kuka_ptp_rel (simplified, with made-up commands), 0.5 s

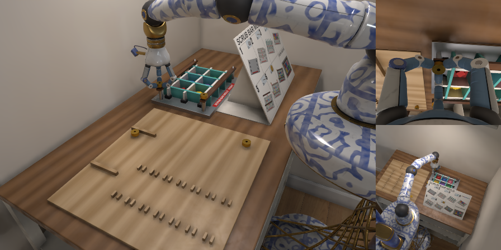R joints -18 75 -53 52 54 73 92, 686 -22 70, 0 1 -100, -43 -90 -1, 21, tips 0 -18 132, 16 10 132, -16 10 132. Torso joints 574. Base. Camera 170 684 522, 40 -70 -59, -87 -48 -2

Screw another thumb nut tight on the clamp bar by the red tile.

PTP_REL {A1 1.36, A2 -1.77, A3 5.24, A4 0.15, A5 -5.27, A6 -2.25, A7 -30.10}
GRIP(26.2)
SET_thumb({thumb_x 0.0, thumb_y -4.3, thumb_z -0.5})
SET_index({index_x 2.9, index_y 2.2, index_z 0.4})
SET_middle({middle_x -3.9, middle_y 2.1, middle_z 0.5})
